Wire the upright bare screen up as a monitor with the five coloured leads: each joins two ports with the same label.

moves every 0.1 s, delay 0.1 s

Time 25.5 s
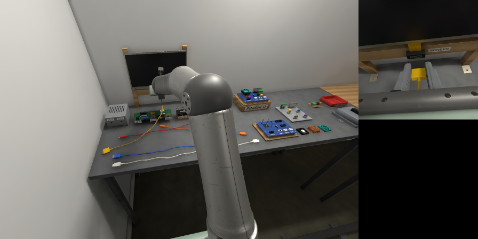C540 R477606434489562578599501513027e515537310 E490540

R536500464499519499500
R544500460499524499500
R547501458500527500500e497487468
R549504458500529500500
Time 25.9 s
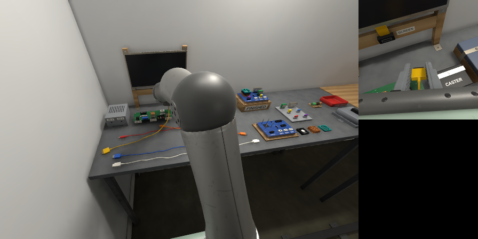C540 R495606417515562577598501481027e512530295 E490540

R549506457499531500500
R547508456499533500500
R546510457499535499500
R544512458499535499500
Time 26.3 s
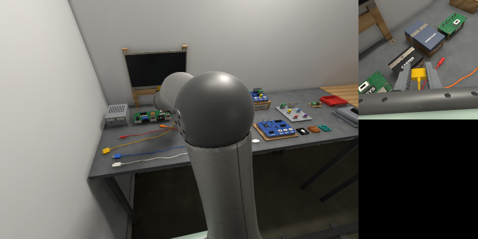C540 R515610398548563561578501437027e513528288 E490540

R542515461499532500500
R538516464499529500500
R534520468499526500500
R529521473499523500500
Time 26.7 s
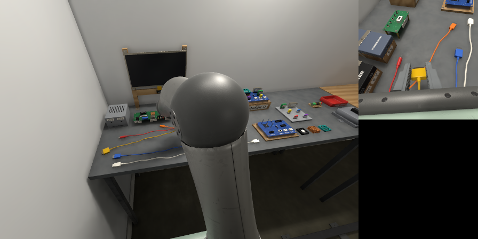C540 R532617382569563534544501410027e511529290 E490540

R521519481499516500500
R513516489500510500500
R509515494500505500500
R505514498500502500500
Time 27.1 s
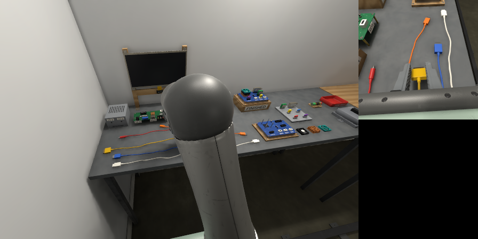C540 R539624376574563521527501404027e508531294 E490540

R503513499500501500500
R502513500
R501508500
hold
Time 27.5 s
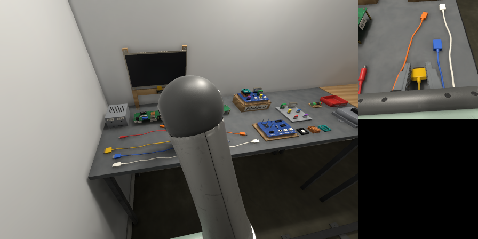C540 R541629376575563521526500404027e506532297 E490540

hold
hold
R500500500500500500513
hold
hold
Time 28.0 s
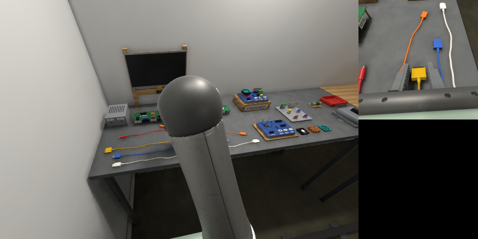C540 R540629376575563521526500404040e506532297 E490540

hold
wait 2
R498499500499500503500
R496498499498500507500
R494497499497500512500
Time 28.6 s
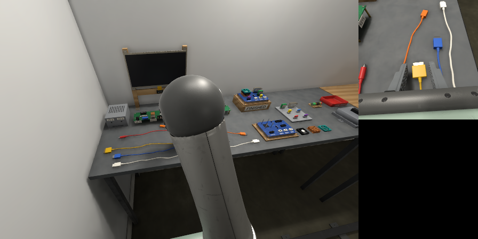C540 R539629376571567520526500404040e508531296 E490540

R491496498495500516500
R491496497495500515500
R493497498497500512500
R495498499498500508500
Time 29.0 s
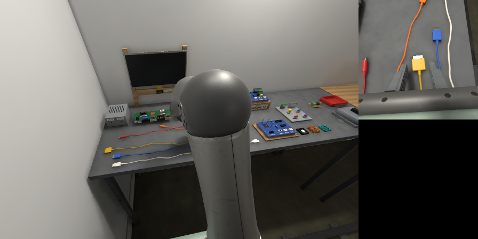C540 R536628375555582515526500404040e515528293 E490540

hold
hold
hold
R506504501500498500500
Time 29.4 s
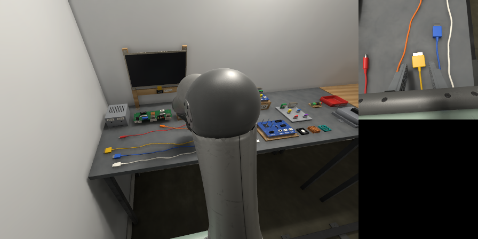C540 R535627375553584514526500404040e516528292 E490540

R510509502500496500500
R509512502
R505513501
R503508500
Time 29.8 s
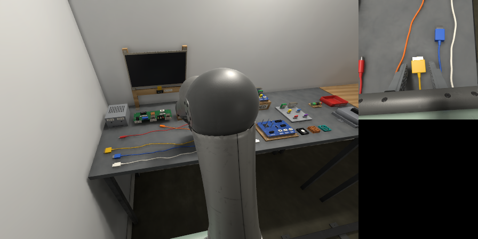C540 R539632376552584516530500405040e516529294 E490540

R501503500
R500500500
hold
R500500500500500500460
hold
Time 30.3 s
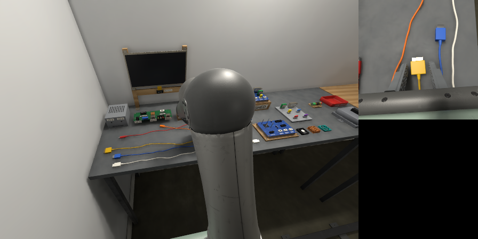C540 R539633376552584516530500405037e516529294 E490540

hold
hold
R500498500
R500487500
R499474501500499500500
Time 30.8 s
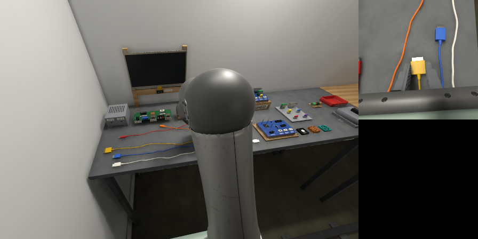C540 R539632376553584516530500405027e517528293 E490540

R493466506500495500500
R485462513500490500500
R474463522500483500500
R464466530500476500500
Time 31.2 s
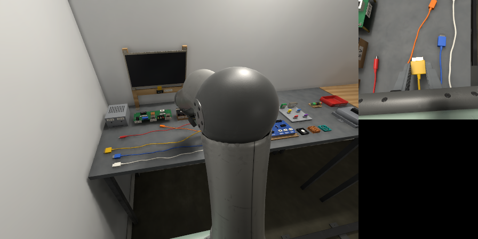C540 R535617380550584522540500408027e520526288 E490540

R458472535500472499500
R456478537500472500500
R453486539500472500500
R452492540500472500500
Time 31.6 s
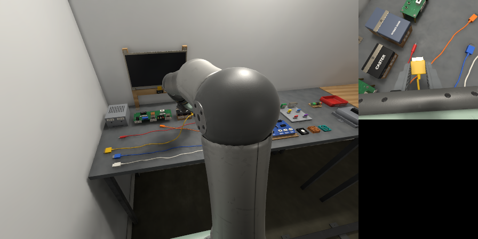C540 R516605395537584540574499432027e518527291 E490540

R451497540501472500500
R452499540501472501500
R452500540500472501500
R453501539500473501500
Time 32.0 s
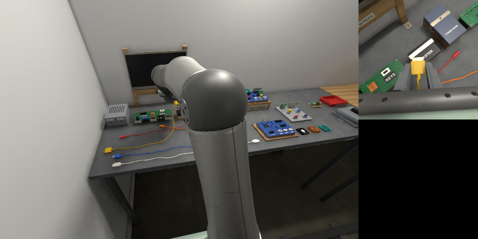C540 R494603413518584552595499469027e513532302 E490540

R458502536501475501500
R466502532501479500500
R477505527500483500500
R485508523500487501500
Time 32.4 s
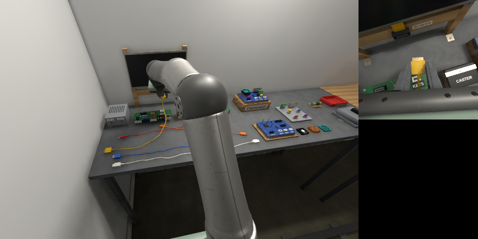C540 R477604427499584555600499503027e512540314 E490540

R493508520501490501500
R496508517500492500500
R498506510500496500500
hold
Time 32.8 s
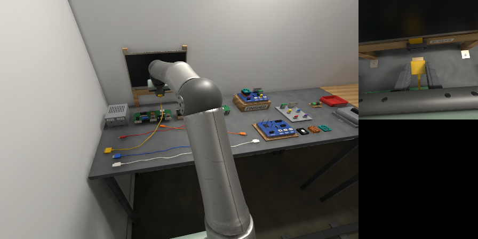C540 R474608436491584554598500518027e514545321 E490540

hold
hold
hold
R500499503
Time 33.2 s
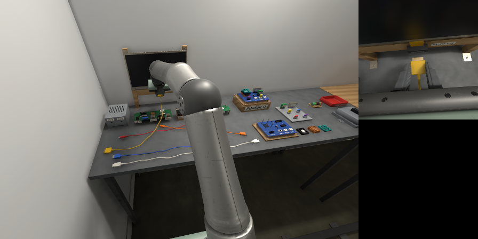C540 R474608436490583554598500518027e514545321 E490540

R500498506499499500500
R500499507
R499500508
R498501509
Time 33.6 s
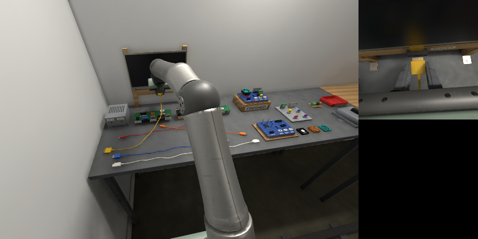C540 R474607439490584553598500518027e513547324 E490540

R499500510
R498500511
R498500511
R498500511
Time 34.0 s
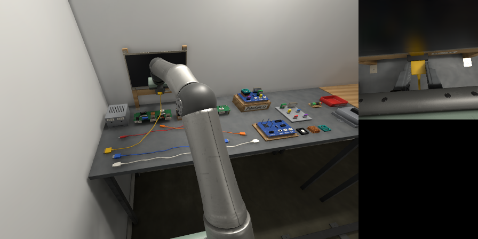C540 R473607441491585551598500518027e512550328 E490540

R498500510
R499500505
R500500500
R500500499
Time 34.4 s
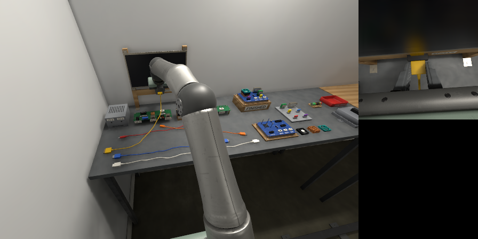C540 R473607440490584553598500518027e513549326 E490540

hold
hold
R500500499500500500511
hold
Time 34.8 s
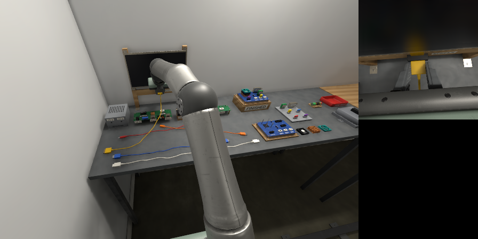C540 R473607440490584554598500518038e513548325 E490540

hold
hold
R501494496
R502483489
R504481478500494500500
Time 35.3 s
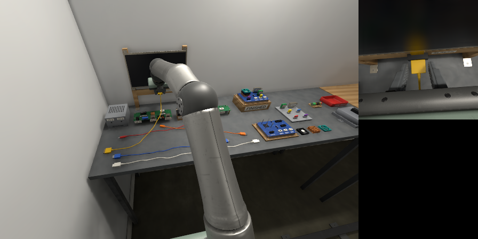C540 R474606439490584554598500518038e514546323 E490540

R507492466499483500500
R509506460498474499500
R508517457498467499500
R508524456498464499500
